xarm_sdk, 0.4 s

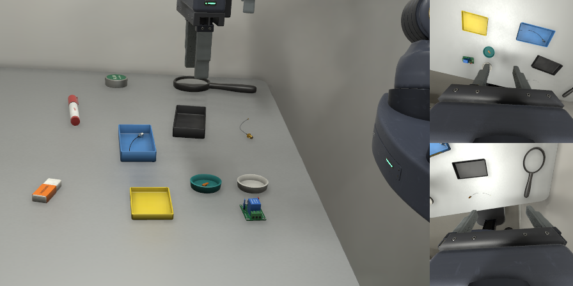R 431 -220 228, 0 0 -100, 0 -100 0, 110. L 519 122 185, 0 0 -100, 27 -96 0, 52. Camera 506 1195 483, -2 -93 -37, -100 -1 7
right.set_servo_cartesian([430.6, -220.5, 227.8, -180.0, 0.1, -0.1])
right.set_gripper_position(850)
left.set_servo_cartesian([519.3, 121.8, 185.3, -179.8, 0.0, 15.8])
left.set_gripper_position(404)

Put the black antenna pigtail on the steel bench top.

right.set_servo_cartesian([430.6, -220.1, 227.5, -180.0, 0.1, -0.1])
left.set_servo_cartesian([562.1, 71.0, 157.4, -180.1, 0.0, 33.1])
left.set_gripper_position(166)
